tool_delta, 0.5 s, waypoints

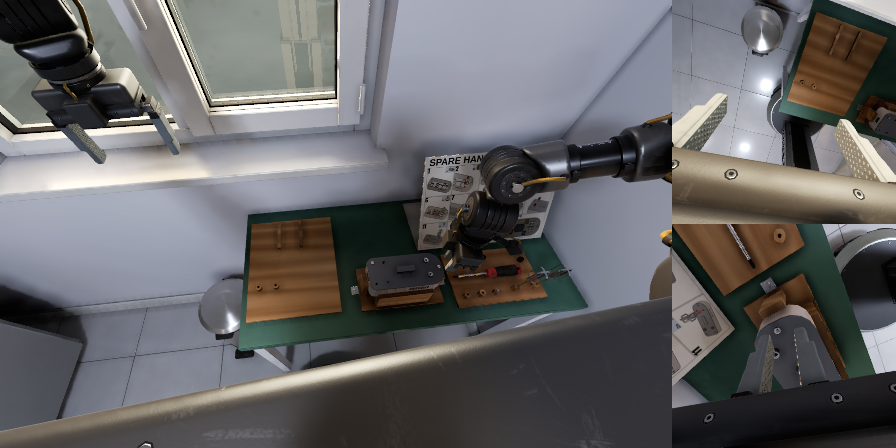R 283 624 300, 0 100 0, -16 0 -99, 23. L -334 320 358, 0 100 0, 98 0 18, 110. Base. Camera 802, 0 84 55, 100 0 0

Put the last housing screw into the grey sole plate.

R649494508500501523500 L500500500 B500500500
